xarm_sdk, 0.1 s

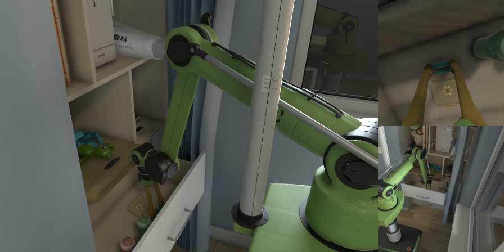R 270 625 46, -1 -18 -98, -100 8 0, 49. Camera -593 135 950, 82 33 -47, 38 -92 1
arm.set_servo_cartesian([270.2, 624.9, 45.9, -179.8, -10.2, -94.9])
arm.set_gripper_position(435)

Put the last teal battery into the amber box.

arm.set_servo_cartesian([269.8, 625.8, 43.2, -179.7, -10.2, -94.9])
arm.set_gripper_position(383)
